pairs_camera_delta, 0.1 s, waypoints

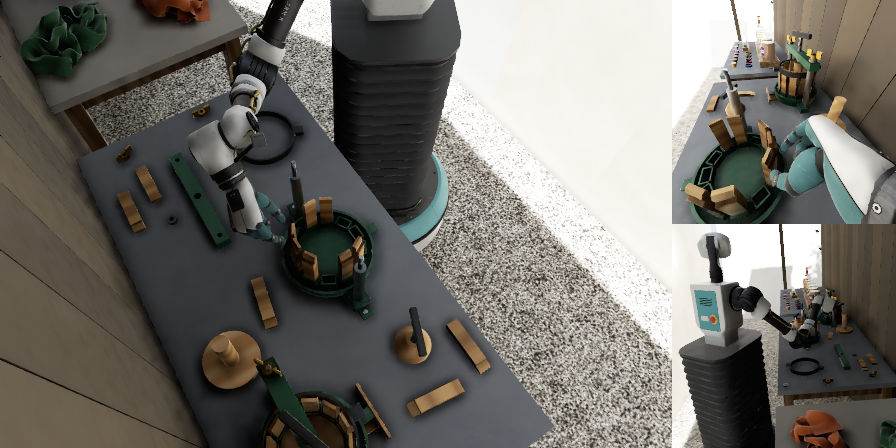R -118 10 1083, 57 40 72, 2 87 -50, 20, tips 15 22 124, 15 70 125, 7 43 68, -10 41 60, -22 40 54. Base. Camera 1104, -1 -48 -87

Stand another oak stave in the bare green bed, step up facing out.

position x=-93 y=-22 z=+0 rotation rx=+1.5 ry=-2.0 rz=+16.8 grip=+2 thumb thumb_x=+0 thumb_y=-1 thumb_z=+0 index index_x=+0 index_y=+3 index_z=+0 middle middle_x=+0 middle_y=+0 middle_z=+6 ring ring_x=+0 ring_y=-1 ring_z=+5 little little_x=+1 little_y=-1 little_z=+4 | base forward=+0 left=+0 turn_left=-0.1
